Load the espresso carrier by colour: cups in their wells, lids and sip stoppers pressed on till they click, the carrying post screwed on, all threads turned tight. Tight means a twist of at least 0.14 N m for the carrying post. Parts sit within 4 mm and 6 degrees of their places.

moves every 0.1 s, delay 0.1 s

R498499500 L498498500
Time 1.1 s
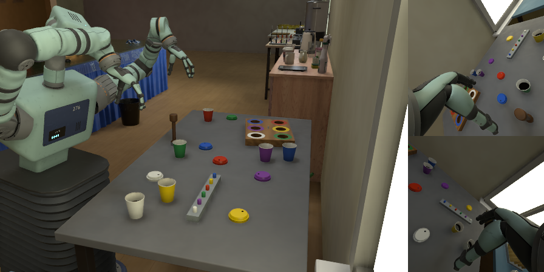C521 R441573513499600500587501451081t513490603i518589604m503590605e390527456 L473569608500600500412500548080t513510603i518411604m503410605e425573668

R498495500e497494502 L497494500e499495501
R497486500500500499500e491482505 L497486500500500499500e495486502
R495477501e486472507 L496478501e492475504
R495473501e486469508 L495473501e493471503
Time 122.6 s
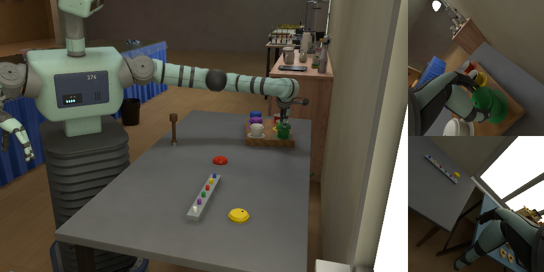C521 R380591458500600500589500454081t513490603i518589604m503590605e292574487 L582623610500600500489500401047t512489604i520429605m505430605e509577615

L498506501t504476494
L499510501t503481496i499512498m500511498
L500512500t502487498i499509499m500508499
L500515500t501492500i499506500m500505500
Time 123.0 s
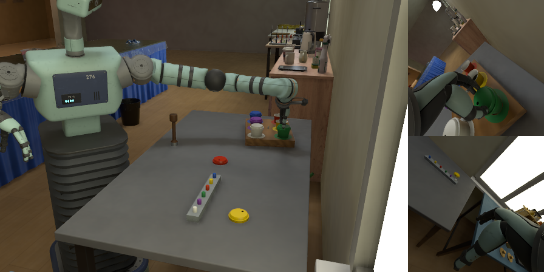C521 R379591458500600500589500454081t513490603i518589604m503590605e292574487 L581622610500600500489500401037t512483604i521433605m506433604e509577614

L501517501t501495500i499504500m500503500
L501517501
hold
hold
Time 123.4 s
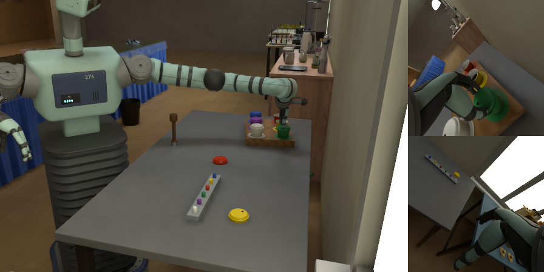C521 R378591458501600500589499454081t513490603i518589604m503590605e293574487 L581623610501600499489499401038t512484604i521433605m506434605e509577614

hold
hold
hold
hold
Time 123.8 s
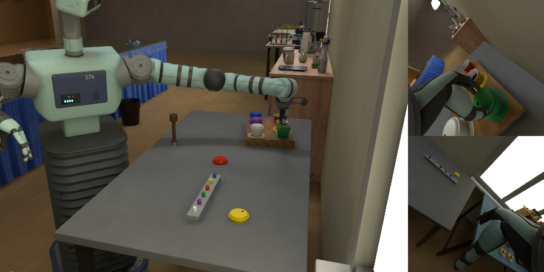C521 R378591458501600500589499454081t513490603i518589604m503590605e293574487 L581623610501600499489499401038t512484604i521433605m506434605e509577614

hold
L501510500
L501503500t501499501i499500500m500499500
L501501501t500511502i499491501m500490501
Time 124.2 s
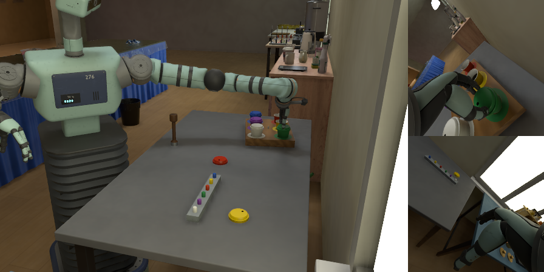C521 R379591458500600500589500454081t513490603i518589604m503590605e293574487 L581622610500600499489499401038t512484604i521433605m506434605e509577614

L500500501t501519501i500483500m500482500
L498499502t501521500i500486500m500483500
L498496502t502518498i500490499
L498490501t501509498
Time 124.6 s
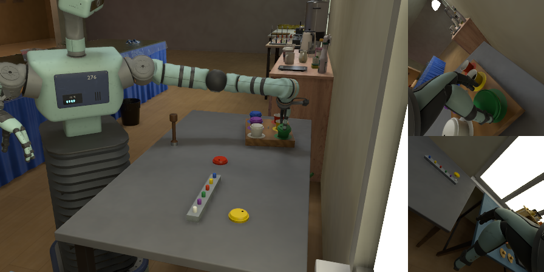C521 R380591458500600500589500454081t513490603i518589604m503590605e292574487 L582623610500600500489500401073t512503605i520417606m506416605e509577615

L498484500t500502500
L497482499
L496484496500502500500
L493490488500507500500
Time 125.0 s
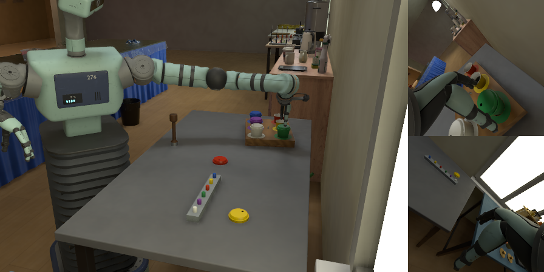C521 R380591458500600500589500454081t513490603i518589604m503590605e292573487 L581617610500600500489500401080t513508604i520414605m506414605e509575615

L488495477500512500500
L483498464500518500500
L480499455500522500500
L478499451500525500500
